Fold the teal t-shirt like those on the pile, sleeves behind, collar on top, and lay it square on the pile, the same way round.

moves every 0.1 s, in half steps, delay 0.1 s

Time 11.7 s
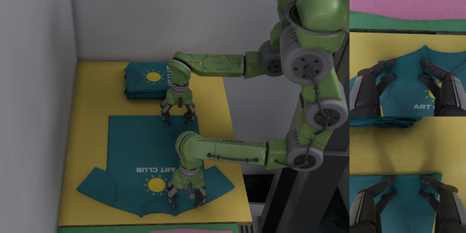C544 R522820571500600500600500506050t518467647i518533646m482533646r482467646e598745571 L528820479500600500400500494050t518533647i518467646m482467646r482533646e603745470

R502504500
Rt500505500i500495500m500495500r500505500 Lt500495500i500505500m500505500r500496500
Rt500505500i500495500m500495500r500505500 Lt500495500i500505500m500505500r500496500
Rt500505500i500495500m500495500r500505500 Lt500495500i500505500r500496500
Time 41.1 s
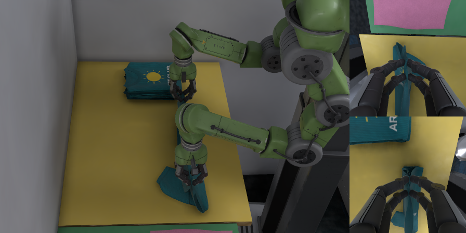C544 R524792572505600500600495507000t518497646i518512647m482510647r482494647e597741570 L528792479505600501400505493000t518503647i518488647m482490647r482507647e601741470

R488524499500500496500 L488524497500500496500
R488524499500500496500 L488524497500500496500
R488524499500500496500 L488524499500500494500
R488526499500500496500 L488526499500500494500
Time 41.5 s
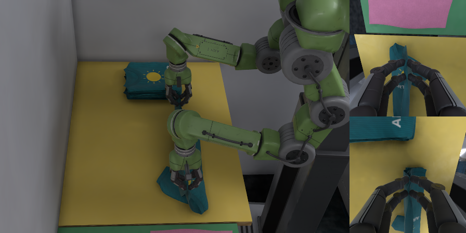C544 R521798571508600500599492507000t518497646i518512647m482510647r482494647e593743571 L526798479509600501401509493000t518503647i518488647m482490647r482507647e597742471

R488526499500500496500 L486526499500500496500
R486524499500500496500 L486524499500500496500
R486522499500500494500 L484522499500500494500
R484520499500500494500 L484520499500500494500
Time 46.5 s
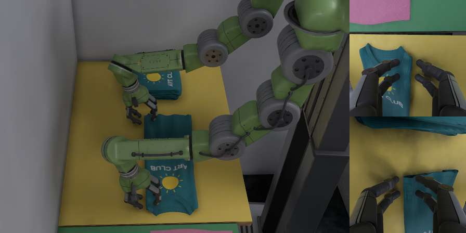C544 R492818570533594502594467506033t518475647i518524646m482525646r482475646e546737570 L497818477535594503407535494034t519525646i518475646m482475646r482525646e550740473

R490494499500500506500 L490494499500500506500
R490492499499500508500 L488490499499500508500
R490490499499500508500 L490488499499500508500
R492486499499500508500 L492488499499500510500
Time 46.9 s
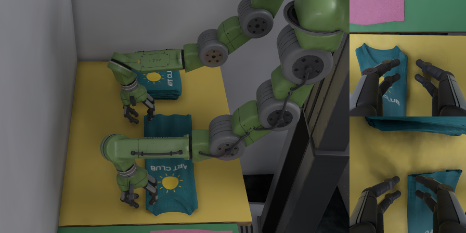C544 R489817569529596502596471506032t518476647i518524646m482524646r482476646e546738570 L494817477531595502405531494033t519525646i518476646m482476646r482524646e550740473

R496484498499500510500 L496486500499500510500
R500484500499500510500 L500482500499500510500
R502478500499500510500 L502476500499500510500
R502470500499500510500 L504472500499500510500
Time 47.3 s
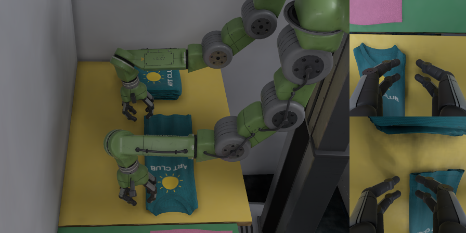C544 R488814569522598502597478507032t518476646i518524646m482524646r482476646e550739570 L493814477523597502403523494033t519525646i518476646m482476646r482524646e554741473

R504464500499500510500 L504466500499500512500
R504460500499500512500 L504460500499500512500
R504456500499500512500 L502456500499500512500
R502454500499500510500 L504454500499500514500
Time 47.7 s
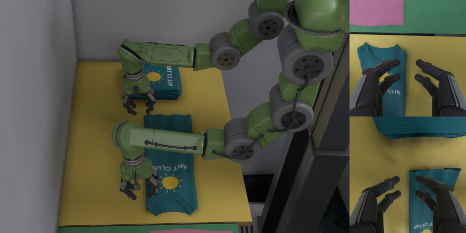C544 R488806569513599501599487507032t518476646i518524646m482524646r482476646e556740570 L493806477514599501401514493033t519525646i518476646m482476646r482524646e560742473

R502466500499500508500 L504466500499500510500
R502484500 L502484500
hold
hold
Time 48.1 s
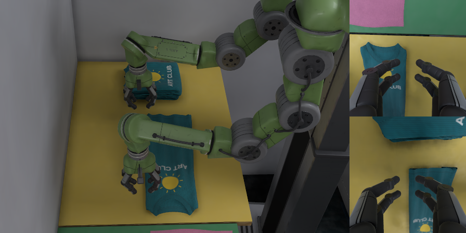C544 R488800569508600501599492507032t518476646i518524646m482524646r482476646e560741570 L493800477509600501401509493033t519525646i518476646m482476646r482524646e565742473

hold
hold
hold
Re496488500 Le498502500
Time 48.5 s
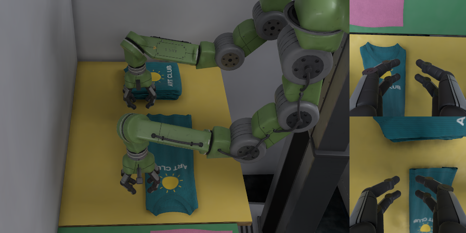C544 R488800569509600501599491507032t518476646i518524646m482524646r482476646e560740570 L493800477509600501401509493033t519525646i518476646m482476646r482524646e564742473

R502500500
hold
hold
hold
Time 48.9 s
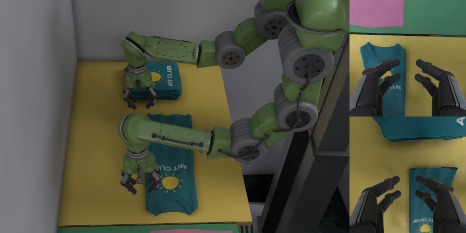C544 R488801569509600501599491507032t518476646i518524646m482524646r482476646e560739570 L493800477509600501401509493033t519525646i518476646m482476646r482524646e564742473

hold
hold
R502496496500506500500t500496500i500504500m500504500r500496500 L508498501500496502500t500504500i500496500m500496500r500504500
R502494494500510500500t500490500i500509500m500509500r500490500 L512496501498490504500t500510500i500490500m500490500r500510500
R503494492502512500500t500490500i500510500m500510500r500489500 L516494501498486506500i500490500m500490500r500510500
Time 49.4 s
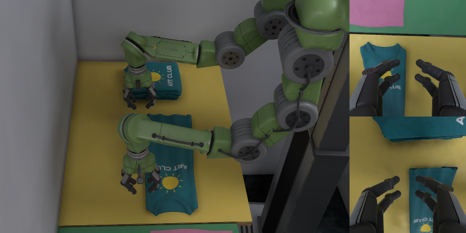C544 R488800569509600500599491505034t518475647i518525646m482525646r482476646e560739570 L493800477508600501401508492034t519525646i518475646m482475646r482525646e565742473

R503494490502514500500 L518494503500486506500t500506500
R503494490500516500500 L518494503500484506500
R503494488500518500500 L520496505500482504500
R503496488502518500500 L520496507500482506500
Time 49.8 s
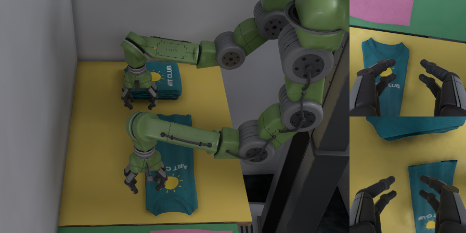C544 R488799567509600500599491494053t518465647i518534646m482534646r482465646e560739570 L496799477504600500402504481053t519534646i518466646m482466646r482534646e571744473

R503496486502518500500 L522496507498482506500
R503496484502520500500 L524496508500480506500
R503496484502522500500 L523496510499478508500
R503496482502522500500 L525496512499478508500
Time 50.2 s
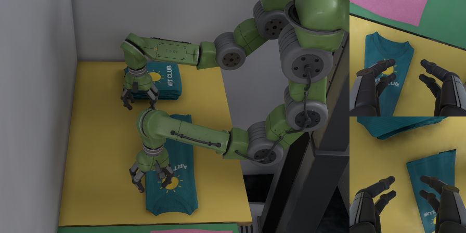C544 R488799564509600501598491480053t518465647i518535646m482535646r482465646e560739569 L501798479499600500406499467053t519535646i518466646m482465646r482535646e577745472

R503496480502522500500 L525498512501478508500
R503496480502524500500 L525498514501476508500
R503498478502526500500 L525498516501474508500
R504498476502526500500 L527498518501474508500
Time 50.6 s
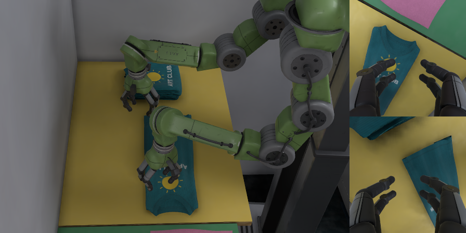C544 R489798560509600501592492463053t518465647i518535646m482535646r482465646e560740568 L506798481493600499413494451053t519535646i518466646m482465646r482535646e586746472

R504498476502526500500 L529500518501474508500
R504498476502526500500 L529500518503474508500
R504500474502528502500 L531500520503472508500
R508502470502530502500 L532502526505470508500
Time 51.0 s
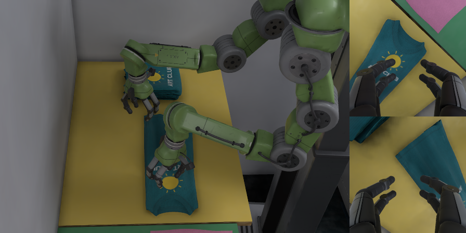C544 R489798555509600501583493445053t518465647i518535646m482535646r482465646e559740566 L511798485487599499425489434053t519535646i518466646m482465646r482535646e594746470

R510502467502532500500 L534504532505470510500
R514504463502532500500 L536504536505468510500
R517506461502534500500 L537506540507466510500
R519506461502534500500 L537508546509466511500
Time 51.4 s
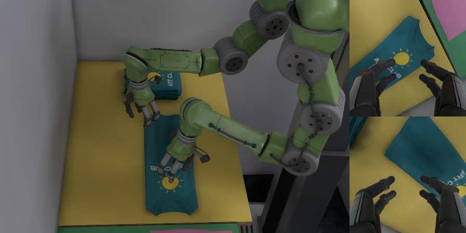C544 R491799547509600501568495427053t518465646i518535646m482535646r482465646e560741564 L518799492480598498443487419053t519535646i518466646m482465646r482535646e602745465

R519508461502532500500 L537510548509468511500
R518510463502532500500 L533510548509468511500
R518510463502532500500 L529510546509470509500
R518510465502528500500 L525510546510472507500
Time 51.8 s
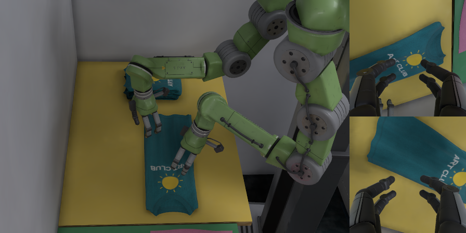C544 R495801539509600501547497412053t518465646i518535646m482535646r482465646e562742563 L525801502472596498466488407053t519535646i518466646m482465646r482535646e604744457

R516510467502526500500 L521512543510474507500
R512510471502522500500 L516512537508478505500
R510510477500518500500 L510512533506482502500
R509512481500516500500 L504510528506486500500
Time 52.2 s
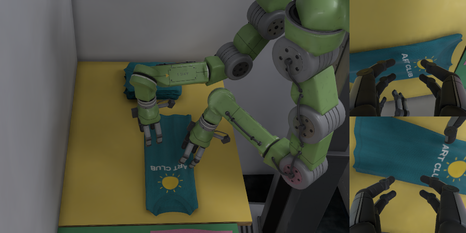C544 R498803531509600501528499404053t518465646i518535646m482535646r482465646e563743561 L529803511468595497486492401053t519535646i518466646m482465646r482535646e599745454

R507514480500514500500 L500510526506488500500
R505514482500512500500 L501512522506488500500
R507514486500512500500 L501514520504490500500
R505514486500510502500 L501514518504490500500
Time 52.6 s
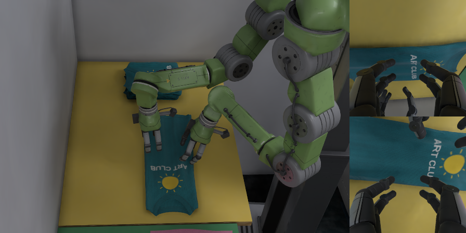C544 R499806527509600501518499402053t518465646i518535646m482535646r482465646e563743559 L529806517467595498496496400053t519535646i518466646m482465646r482535646e596746457

R505516488500508502500 L499514518504492500500
R505518488500508500500 L499514516502494500500
R503516490502506500500 L499514514502494500500
R503516492500504500500 L499514512502494500500
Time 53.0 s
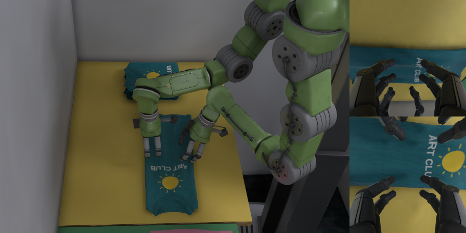C544 R499810524509600500510499401053t518465646i518535646m482535646r482465646e563743559 L529809521467595498502498400053t519535646i518466646m482465646r482535646e593747459

R502514494500504500500 L499514510502496500500
R502514496500504500500 L499510508502498500500
R502512496 L500508506
R502506496500502502500 L500504504
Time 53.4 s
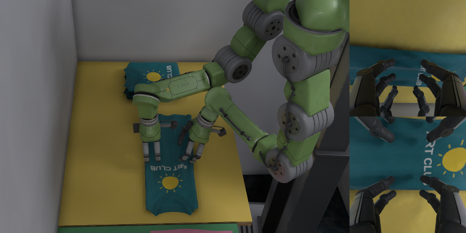C544 R500814523509600501507500400053t518465646i518535646m482535646r482465646e562743558 L528813523468595498506500400053t519535646i518466646m482465646r482535646e592748461

R502500498
R502498500500500500500
Re498476500
L502500502500498500500
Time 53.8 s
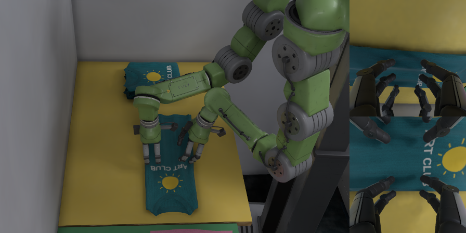C544 R500815522509600501507500400053t518465646i518535646m482535646r482465646e562744558 L528813524468595498506500400053t519535646i518466646m482465646r482535646e592748461

hold
hold
R502498500
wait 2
Re498488500 L500498500e500502500
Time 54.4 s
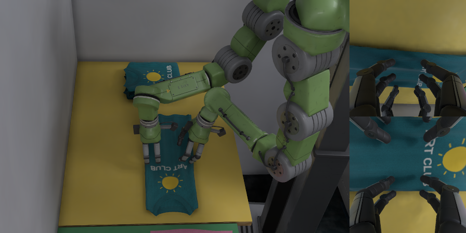C544 R500815522509600501507500400053t518465646i518535646m482535646r482465646e562744558 L528813524468595498507500400053t519535646i518466646m482465646r482535646e591748462

Re496478498 Le500504500
Re496476498 Le500504500
Re496476498 Le500504500
Re496472498 Le500504500
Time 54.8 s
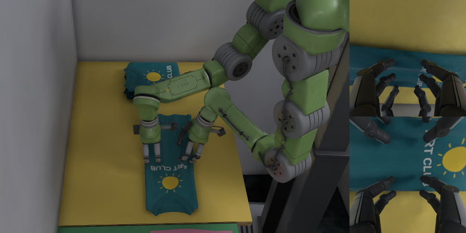C544 R500815522509600501507500400053t518465646i518535646m482535646r482465646e561740557 L528813524468595498507500400053t519535646i518466646m482465646r482535646e591749462

Re498484498 Le500494500
Re492466495 Le500494500
Re488454495 Le500500500
Re490460495 Le500506500
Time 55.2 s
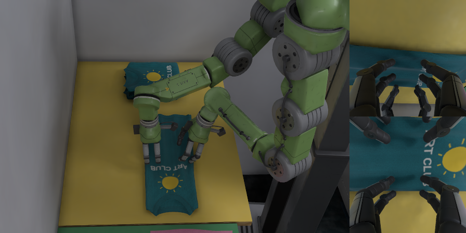C544 R500815522509600501507500400053t518465646i518535646m482535646r482465646e560734557 L528813524468595498507500400053t519535646i518466646m482465646r482535646e591748462

Re490462495 Le500506500
hold
hold
Re485456491 Le502492498
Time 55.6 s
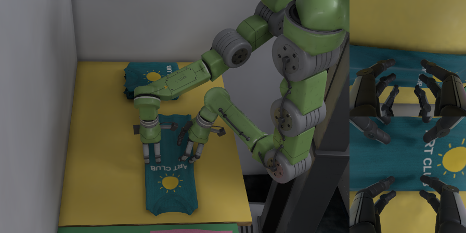C544 R500815522509600501507500400053t518465646i518535646m482535646r482465646e559726556 L528813524468595498507500400053t519535646i518466646m482465646r482535646e591749462

Re479444489 Le502492498
Le502492498
Le502492498
Le502492498
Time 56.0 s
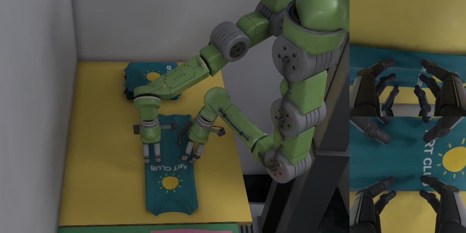C544 R500815522509600501507500400053t518465646i518535646m482535646r482465646e556719554 L528813524468595498507500400053t519535646i518466646m482465646r482535646e591749462

Le502492498
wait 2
R502502500 L502504500
R502506500e500508500 L502508500
R502510500e502516500 L502510500e500504500
R502512500e502518500 L502512500e500496500
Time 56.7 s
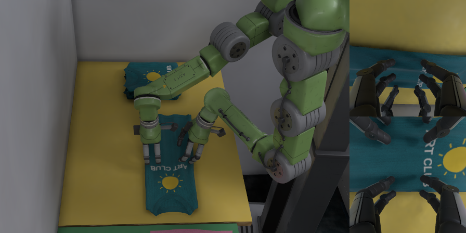C544 R500815522509600501507500400053t518465646i518535646m482535646r482465646e556720554 L528814524468595498507500400053t519535646i518466646m482465646r482535646e591749462

R502512500e500512500 L502512500
R502512500e500512500 L502512500e500500500
R504512500e502512502 L502512500
R502508500e502512502 L502508500e500502500
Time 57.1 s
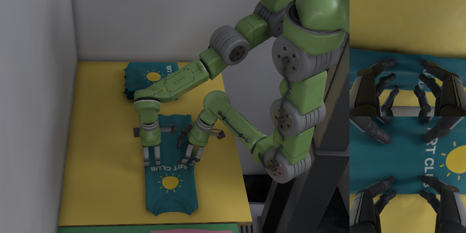C544 R500818522509600501507500400053t518465646i518535646m482535646r482465646e556723554 L528817524468595498507500400053t519535646i518466646m482465646r482535646e591749462

L502504500e500498500
hold
Rr500500501
Rm500501501 Li500499500
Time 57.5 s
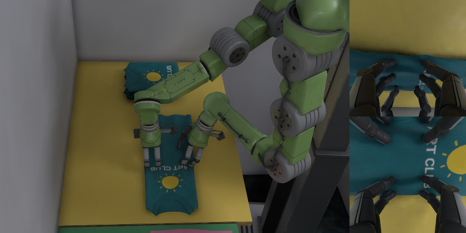C544 R500819522509600501507500400053t518465646i518535646m482534646r482465646e556725555 L528818524468595498507500400053t519535646i518466646m482465646r482535646e591749462

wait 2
R504504500t500502500i500499500m500499500r500502500 L502502500t500499500i500501500m500501500r500499500
R504506500t500505500i500496500m500495500r500505500 L502504500t500495500i500504500m500505500r500495500
hold
Rt500505500i500495500m500495500r500505500 Lt500495500i500504500m500505500r500495500
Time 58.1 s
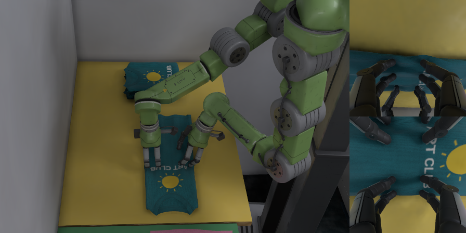C544 R500819522508600500507500400049t518468647i518533646m482533647r482467647e556725555 L528818524468595498507500400049t519532646i518467646m482468646r482532646e591749462

Rt500505500i500496500m500495500r500505500 Lt500495500i500504500m500505500r500495500
Rt500505500i500496500m500495500r500505500 Lt500495500i500504500m500505500
Rt500505500i500496500m500495500r500505500 Lt500495500i500504500m500505500r500496500
Rt500505500i500496500m500495500r500505500 Lt500495500i500504500m500505500r500496500
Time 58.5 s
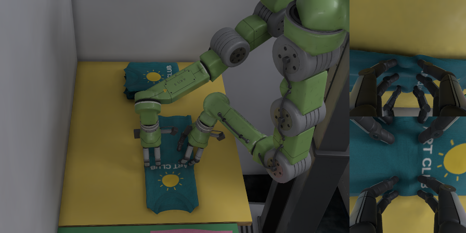C544 R500819522508600500507500400038t518474647i518528646m482528646r482471647e557725555 L528818524468595498507500400041t519527646i518470646m482473646r482527646e591749462

Rt500505500i500496500m500495500r500505500 Lt500495500i500504500m500505500r500496500
Rt500505500i500496500m500495500r500505500 Lt500495500m500504500r500496500
Rt500505500i500496500m500496500r500505500 Lt500495500i500504500m500504500r500496500
Rt500505500i500496500m500496500r500505500 Lt500495500m500504500r500496500
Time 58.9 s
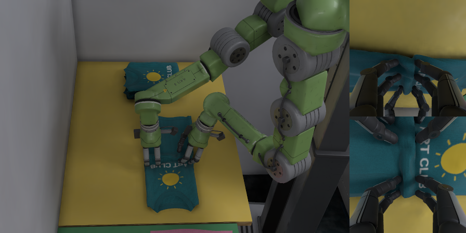C544 R500820522508600500507500400027t518480647i518524646m482524646r482476646e557725555 L528818524468595498507500400032t518521646i518473646m482479646r482523646e591749462

Rt500505500i500496500m500496500r500505500 Lt500495500i500504500m500504500r500496500
Rt500505500i500496500m500496500r500504500 Lt500495500m500504500r500496500
Rt500505500i500496500m500496500r500504500 Lt500495500i500504500m500504500r500496500
Rt500505500i500496501m500496501r500504501 Lt500495500m500504500r500496500
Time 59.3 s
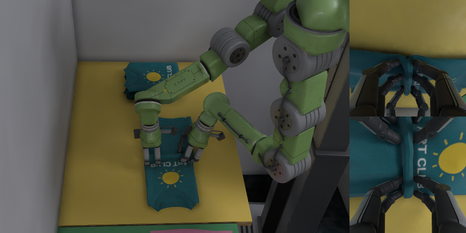C544 R500820522508600500507500400017t518486647i518519646m482520646r482481646e557725555 L528818524468595498507500400023t518515647i518476646m482483646r482518646e591749462

Rt500505500i500496501r500504501 Lt500495500i500504500m500505500r500496500
Rt500506499i500495500m500496500r500504500 Lt500495500i500504501m500505500r500496500
Rt500506500i500494500m500495500r500505500 Lt500495500m500505500r500496500
Rt500506500i500493500m500495500r500505500 Lt500495500i500504500m500505500r500496500
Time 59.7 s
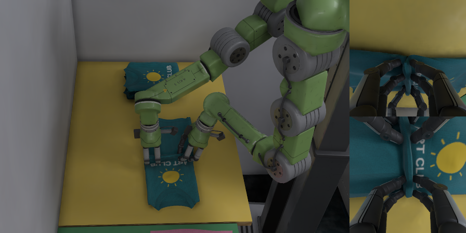C544 R500819522508600500507500400009t518491647i518516647m482516646r482485647e557725555 L528818524468595498507500400015t518510647i518479647m482488647r482513646e591749462

Rt500506499i500493499m500495500r500505500 Lt500494500i500506500m500505500r500496500
Rt500503499i500494499m500495500r500506500 Lt500494500m500506500r500495500
Ri500497499m500494500r500506500 Lt500493499i500506500m500506500r500495500
Ri500497498r500507499 Lt500494499i500506499m500507499r500494499
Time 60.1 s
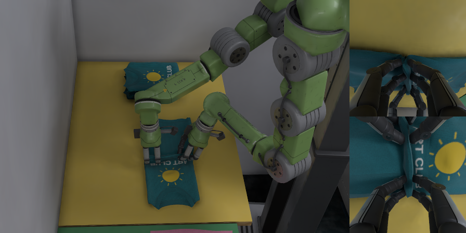C544 R500819522508600500507500400006t518492648i518515648m482514647r482489647e556725555 L528818524468595498507500400008t518505648i518482647m482491648r482511648e591749462

Rt500505498i500494498m500497499r500504499 Lt500498499i500507500m500509499r500492499
Rt500517492i500477490m500480491r500520490 Li500502500m500505498r500491499
Rt500527484i500462478m500465479r500535478 Lt500489495i500513495m500516492r500485493
Rt500534477i500454467m500457468r500543467 Lt500477488i500529485m500533480r500468481
Rm500457469 Lt501468479i500542473m500546465r500457467
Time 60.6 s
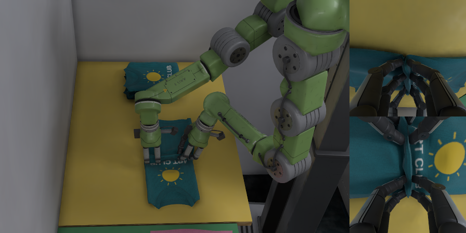C544 R500819522508600500507500400003t518494648i518513647m482512647r482492647e557725555 L528818524468595498507500400004t518504648i518484647m482491649r482510649e591749462

Lt501467477i500544471m500547462r500455465
Rm500458470r500541469 Lr500455465
Li500543471
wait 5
R504500502 L500500500502500500500
R504496502498500500500 L500496498
R502492500496500500500 L502492498504502500500
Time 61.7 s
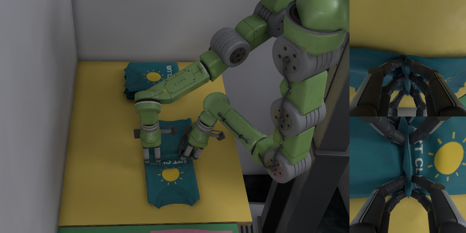C544 R500819522508600500507500400003t518494647i518513647m482511646r482492646e557725555 L528818524468595498507501400002t518502647i518485646m482492648r482509648e591749462

R502488500 L502488498
R502486498496500500500 L502484498504500500500
R502484498496500500500 L502484498504500502500
R502482498 L502482496504500502500
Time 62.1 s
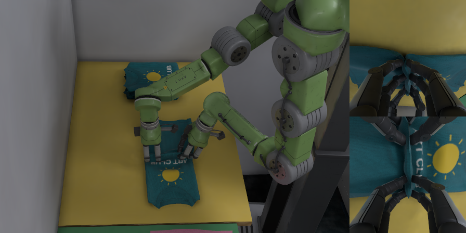C544 R500817522509600498507497400003t518494647i518513647m482511646r482492646e558724556 L528816523468595501506503400001t518502647i518485646m482492648r482509648e593749460

R500480496498500500500 L502482496504500500500
R502480496496500500500 L500480496504500500500
R502478496 L502478494504500500500
R502474494 L502474496
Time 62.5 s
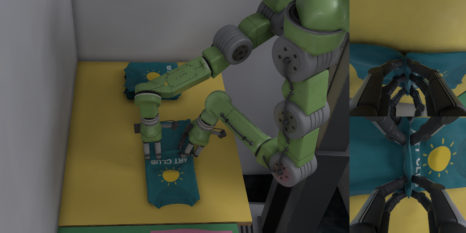C544 R500813521509599495507495400002t518494647i518513647m482511646r482492646e559723557 L528812522467594504506506400001t519502647i518485646m482492648r482509648e595748458

R503472492 L502474494502502500500
R503472492 L503472492
R501470490498500500500 L503470490502500500500
R503468490 L501468490
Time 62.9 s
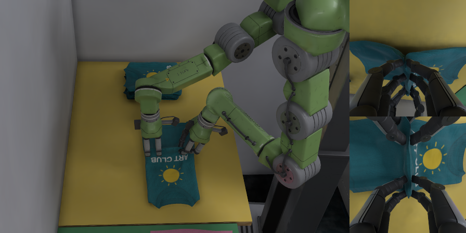C544 R500807520509599495507494400002t518494647i518513647m482511646r482492646e560722557 L528806521467594506505508400001t519502647i518485646m482492648r482509648e596748457

R503466490 L503466490502500500500
R501466490 L503466490
R501464488 L503466488
R501464488498500500500 L503466488
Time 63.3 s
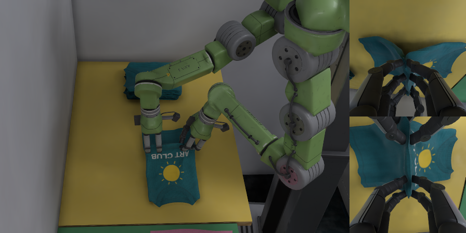C544 R500800517509599494507494400002t518494647i518513647m482511646r482492646e561719556 L528799519467594508505510401001t519502647i518485646m482492648r482509648e598747455

R503466490 L503466490
R503466490 L501466490
R503466488 L503468488
R503466486 L503466488
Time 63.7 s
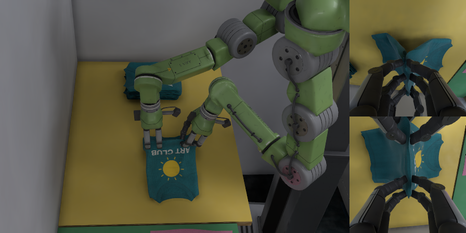C544 R500793515509599493507493400002t518494647i518513647m482511646r482492646e561717556 L529792516467594508505510401001t519502647i518485646m482492648r482509648e600747455

R501468488 L501466488
R501468488 L501468488
R503468488 L501468488498500502500
R503468492 L501468492
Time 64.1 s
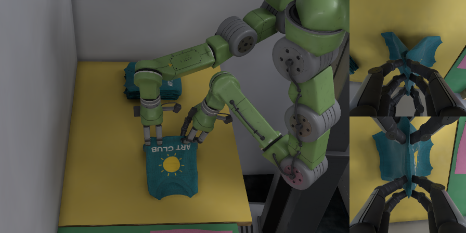C544 R500786512509599493507493400002t518494647i518513647m482511646r482492646e561715555 L528784513467594508505510401001t519502647i518485646m482492648r482509648e601746455

R502470494 L500468494498498500500
R500470494e496496496 L502470494
R500470496 L502472496498500500500
R500470496 L500472498
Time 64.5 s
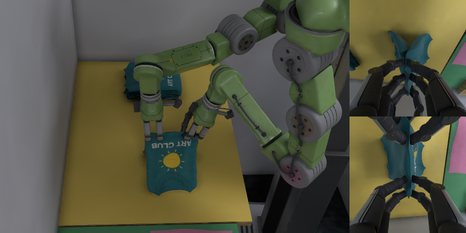C544 R500779510509599494507493400002t518494647i518513647m482511646r482492646e560713554 L528778511467594507505509401001t519502647i518485646m482492648r482509648e600746457

R500472498 L500472498
R500474498502500500500e496500496 L500474498
R500474498e494502496 L500476498498500500500e496502506
R500476498e496500496 L500476498e491498509
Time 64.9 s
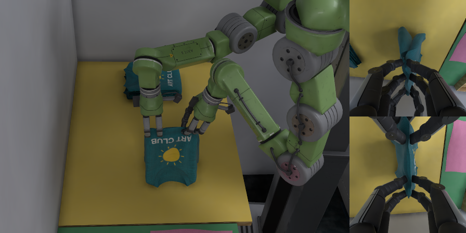C544 R500773509509599494507493400002t518494647i518513647m482511646r482492646e560711554 L528772511467594506505508400001t519502647i518485646m482492648r482509648e598746458

R502478498 L500476500
R502478498 L500480500
R500480500502500500500 L502482500498498500500
R500482500e494500496 L502482500
